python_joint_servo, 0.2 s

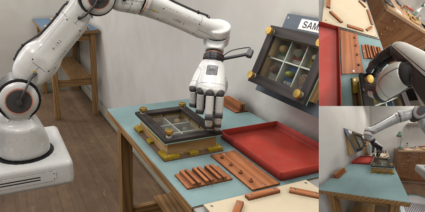R joints 2 34 78 -65 109 94, 625 -142 93, -1 1 -100, -58 -82 0, 31, tips 21 40 176, 34 93 178, 9 93 177, -14 57 90, -31 57 81. Torso joints 469. Base. Camera 14 -1145 555, 37 87 -33, 92 -39 1
arm.servo_j([0.040, 0.601, 1.367, -1.132, 1.909, 1.632])
arm.gripper.move(0.031)
arm.move_thumb(0.021, 0.040, 0.176)
arm.move_index(0.034, 0.093, 0.178)
arm.move_middle(0.009, 0.093, 0.177)
arm.move_ring(-0.014, 0.057, 0.090)
arm.move_little(-0.031, 0.057, 0.081)
torso.move(0.469)
base.move(0.000, 0.000, 0.000)

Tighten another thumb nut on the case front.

arm.servo_j([0.013, 0.438, 1.618, -1.113, 1.531, 1.544])
arm.move_thumb(0.021, 0.040, 0.177)
arm.move_ring(-0.014, 0.057, 0.093)
arm.move_little(-0.031, 0.057, 0.083)
